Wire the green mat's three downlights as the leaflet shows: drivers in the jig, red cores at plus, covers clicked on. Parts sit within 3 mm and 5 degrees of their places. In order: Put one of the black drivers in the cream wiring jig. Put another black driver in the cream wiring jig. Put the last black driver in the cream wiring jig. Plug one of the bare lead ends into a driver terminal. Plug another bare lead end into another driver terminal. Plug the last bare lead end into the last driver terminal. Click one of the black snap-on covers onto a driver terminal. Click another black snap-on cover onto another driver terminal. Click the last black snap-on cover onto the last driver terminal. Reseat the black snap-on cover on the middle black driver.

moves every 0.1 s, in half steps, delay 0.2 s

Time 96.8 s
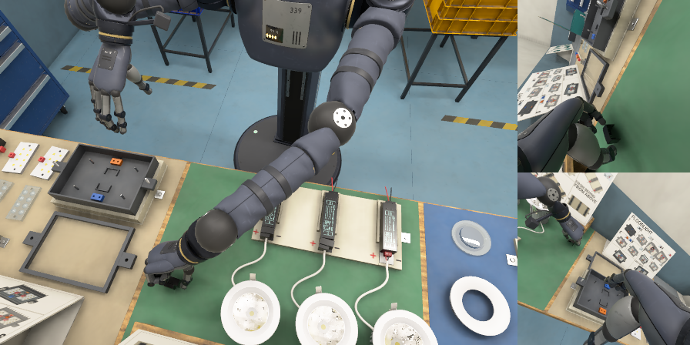C559 R425621367500600500467500406096t515488623i521606624m504606625r487607622l472604602e382609441 L444666284486588454596500472024t515481624i515426625m507457574r490460566l479461560e530620351

Lt500496500i500503500
Li500504500
Lt500496500
Lt500497500i500504500
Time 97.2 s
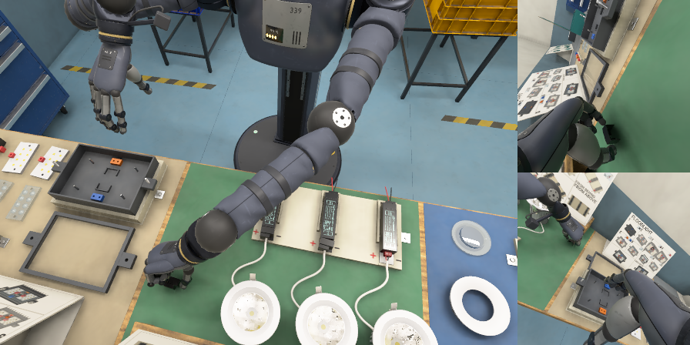C559 R425621367500600500467500406096t515488623i521606624m504606625r487607622l472604602e382609441 L444666284486588454596500471021t515478624i515428625m507457574r490460566l479461560e530620351

Lt500497500i500504500
Lt500497500i500504500
Lt500499500i500499500
Lt500491498i501509498m500500499r500500499l500500499
Lt501481495i503519494m500500497r500500497l500500497
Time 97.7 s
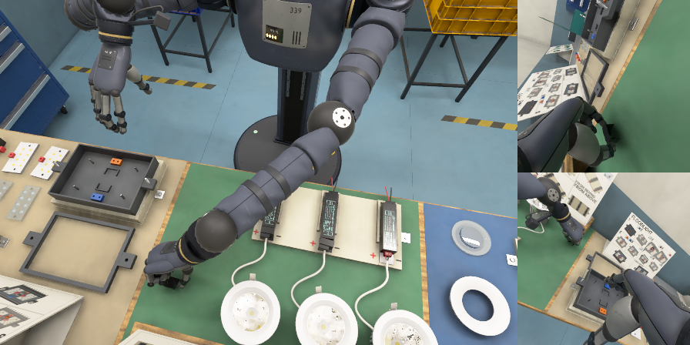C559 R425621367500600500467500406096t515488623i521606624m504606625r487607622l472604602e382609441 L444666284486588454596500471016t515476624i515432625m507457574r490460566l479461560e530620351

Lt502473491i504527490
L500496500m500500497r500500497l501500497
L505478503t503473491i505526491m500500497r500500497l501499497
L514458504m500500497r500500497e537484479
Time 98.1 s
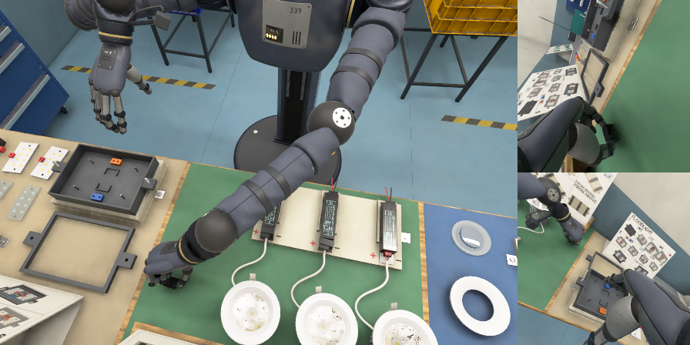C559 R425621367500600500467500406096t515488623i521606624m504606625r487607622l472604602e382609441 L444666284486588454596500471013t515473624i515434625m507457571r490460563l479461557e530620351

L538456510500498500500m500500497r500500497l500500498e576488467
L563462517i501526490m500500497r500500497l500500498
L584476523
L594488529500498500500t505473491m500500497r499499498l500499498
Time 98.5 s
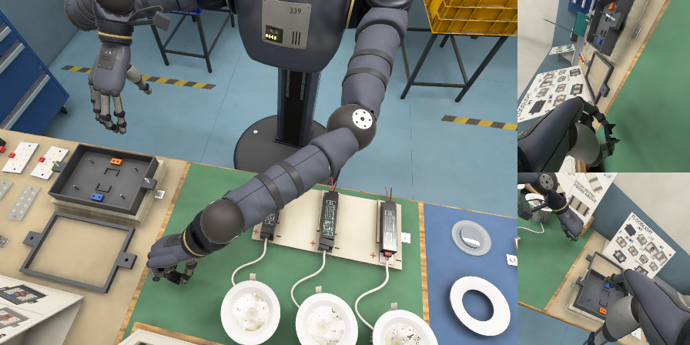C559 R425621367500600500467500406096t515488623i521606624m504606625r487607622l472604602e382609441 L450658286486587453596500472013t514473624i519434625m507457567r491460560l479460554e540618346

L598494528
L599494523502498499500e610500499
L599494519m500499499r500499499l500499499
L601492516502498499500
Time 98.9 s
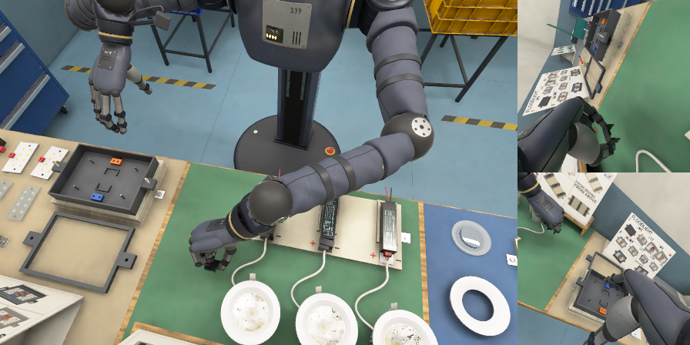C559 R425621367500600500467500406096t515488623i521606624m504606625r487607622l472604602e382609441 L474655292487587453597500474013t516474624i515434625m507457564r490459557l479459552e572619342

L602494514
L601492512500498500500m500499499r500498499
L601492510
L600492508502498499500
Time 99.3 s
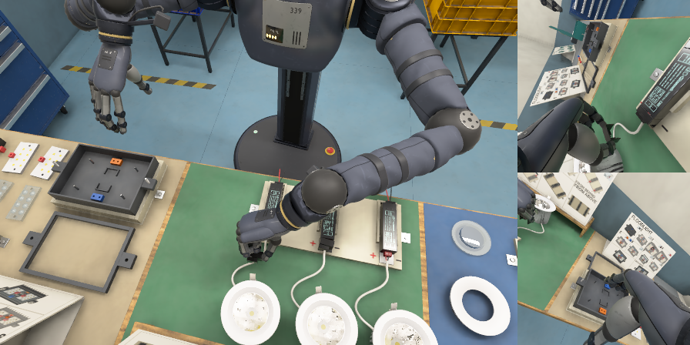C559 R425621367500600500467500406096t515488623i521606624m504606625r487607622l472604602e382609441 L496654295488587453597500475014t516474624i515434625m507456563r490458556l478459551e594620346

L601494510e582488538
L601494510502498499500e579486543
L602490507e574486547
L602492506499498498500
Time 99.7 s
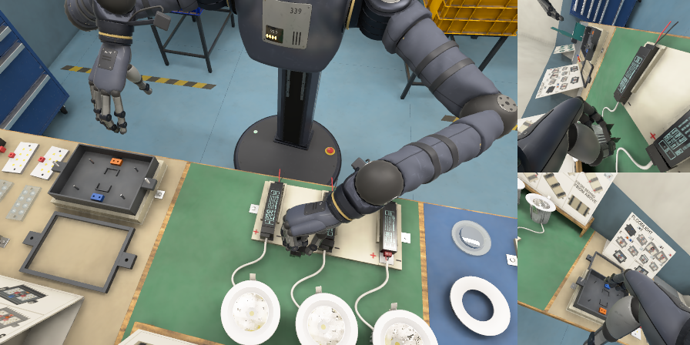C559 R425621367500600500467500406096t515488623i521606624m504606625r487607622l472604602e382609441 L516652297488587453597500476014t516474624i515434625m507455562r490457556l478459551e608619352

L601494502
L599492498502498499500
L600492493502496499500
L599494490
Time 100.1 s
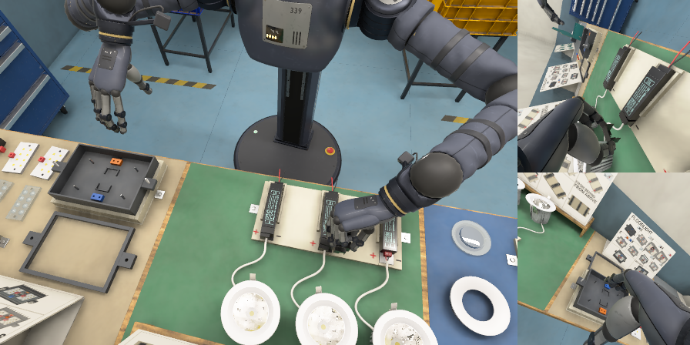C559 R425621367500600500467500406096t515488623i521606624m504606625r487607622l472604602e382609441 L541650298489588453598500478014t516474624i515434625m507455562r490457556l478459551e627615366

L585508492t502473490
L569524492500498500500
L542530494
L518528497
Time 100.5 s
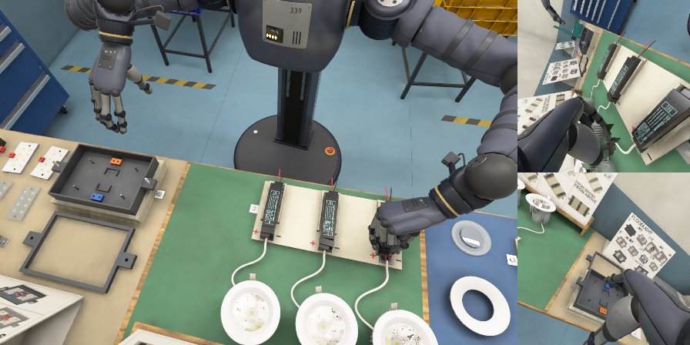C559 R425621367500600500467500406096t515488623i521606624m504606625r487607622l472604602e382609441 L559651297490588453598500479014t516474624i515434625m507455562r490457556l478459551e633613373

L502520499
hold
hold
L500498500
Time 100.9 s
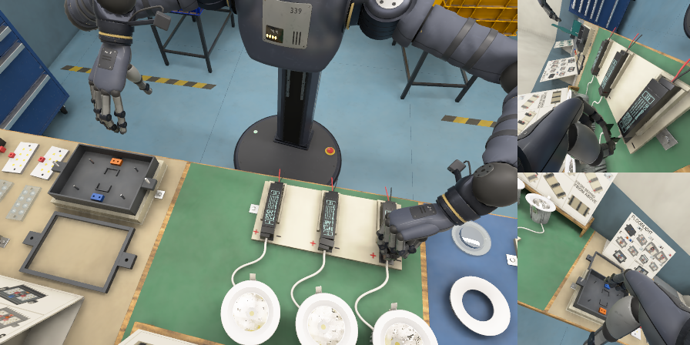C559 R425621367500600500467500406096t515488623i521606624m504606625r487607622l472604602e382609441 L562656296490588453598500480014t516473624i515434625m507455562r490457556l478459551e635614376

hold
L500508500500502500500
L500520500t501473491
L502526499500502500500
L502524501
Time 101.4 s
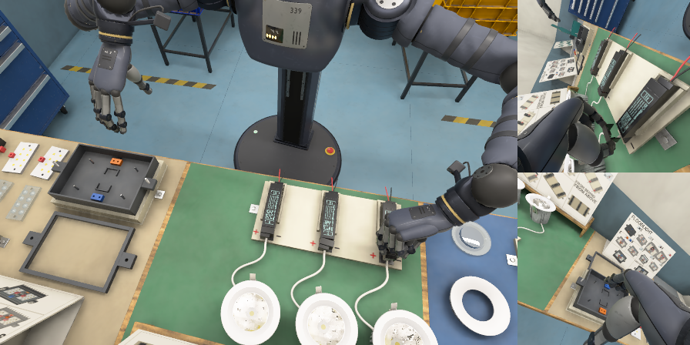C559 R425621367500600500467500406096t515488623i521606624m504606625r487607622l472604602e382609441 L562658296490588453598500479014t516473624i515434625m507455562r490457556l478459551e635614375

L501520502
L499516502
L498510501
hold
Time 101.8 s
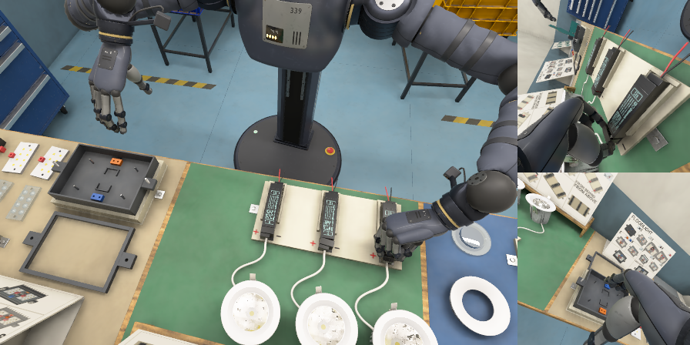C559 R425621367500600500467500406096t515488623i521606624m504606625r487607622l472604602e382609441 L563662296490588453598500479014t515474624i515434625m507455562r490457556l478459551e635615376

hold
L500510500
L500518500
L500524500
L500528500
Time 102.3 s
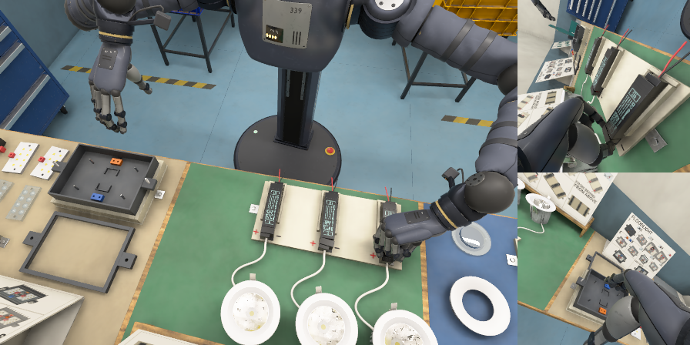C559 R425621367500600500467500406096t515488623i521606624m504606625r487607622l472604602e382609441 L563663296489587452598500479014t515474624i515434625m507455562r490457556l478459551e635615376

hold
hold
L499516498
L499508498
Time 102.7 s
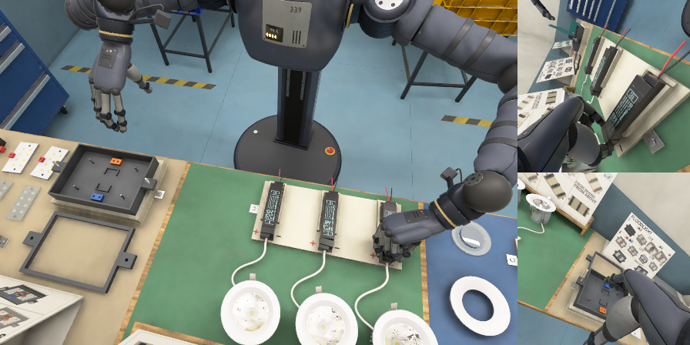C559 R425621367500600500467500406096t515488623i521606624m504606625r487607622l472604602e382609441 L563664296489587451598501479014t513473624i515434625m507455562r490457556l478459551e635616376

L499504498e499494498
L499502498
L500502500
L500502500
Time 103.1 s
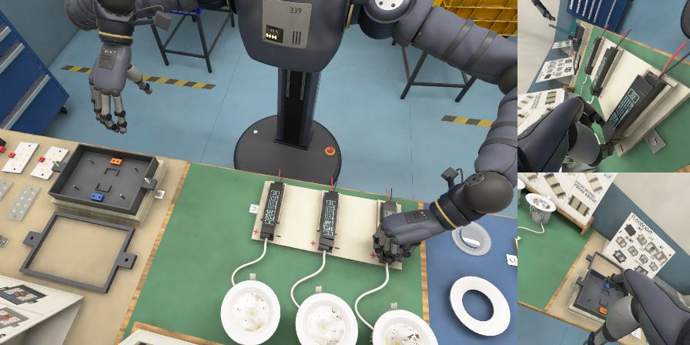C559 R425621367500600500467500406096t515488623i521606624m504606625r487607622l472604602e382609441 L563663296489587452598500479014t514474624i515434625m507455562r490457556l478459551e635615376

hold
hold
Lt501486496i502514496
L500500500t499500500i500501500
L500498500t500501500i500499500
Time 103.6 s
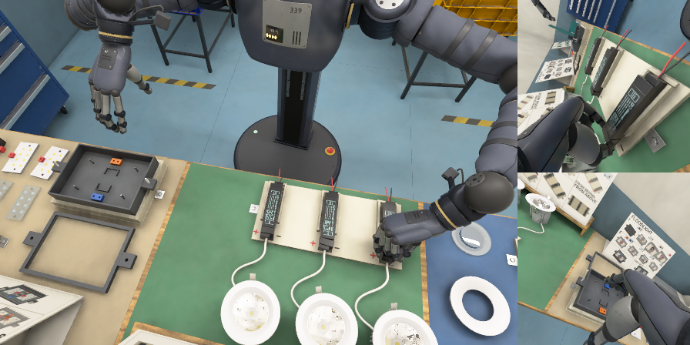C559 R425621367500600500467500406096t515488623i521606624m504606625r487607622l472604602e382609441 L563663296489587453598500479015t514474624i515434625m507455562r490457556l478459551e635615376

Lt500502500i500497500
L499498498t500503500i500496500
L500492500t500508500i500492500m500501503r500501502l500501501
L500476500t501515500i500485500m500501506r500503503l501503503
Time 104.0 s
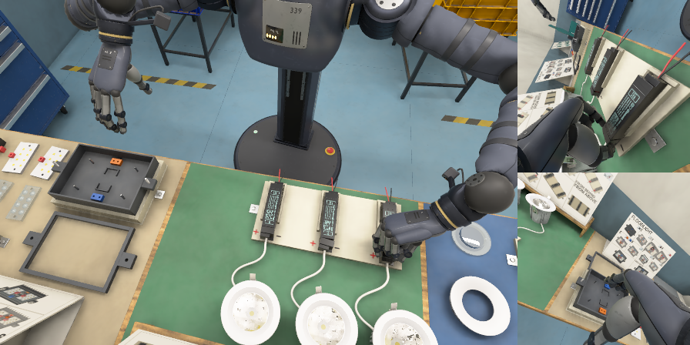C559 R425621367500600500467500406096t515488623i521606624m504606625r487607622l472604602e382609441 L563663296490588453598500479019t514477624i515431625m507455562r490457556l478459551e635615376

L506460498t501512500i500488500r500501505l500502505
L520442496m499500506r500501504
L536430494m499500506l500500502
L545428491r500500502l501500502
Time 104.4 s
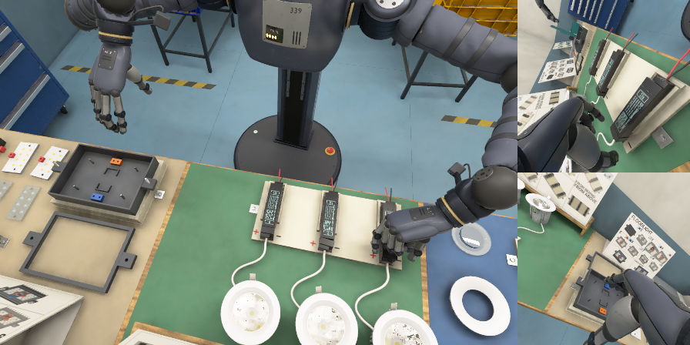C559 R425621367500600500467500406096t515488623i521606624m504606625r487607622l472604602e382609441 L564654296490587453598500479039t515490624i515417625m507456569r490459561l478461555e635613376

L547428488m500500503r500500502
L545432489r500500502
L543438491r500500502l500500502
L533452492r500500502
